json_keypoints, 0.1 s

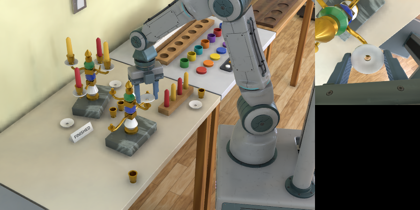R 421 -122 220, -4 6 -100, -89 -45 1, 52. Base. Camera 233 1153 1153, 9 -79 -60, -99 -11 -1
{"arm": {"points": [425.9, -129.7, 339.2, 453.5, -105.9, 219.3, 389.2, -138.7, 219.7]}, "base": [0.0, 0.0, 0.000]}

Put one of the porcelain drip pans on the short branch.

{"arm": {"points": [424.8, -129.7, 328.1, 450.4, -107.0, 208.3, 390.3, -137.7, 208.6]}}
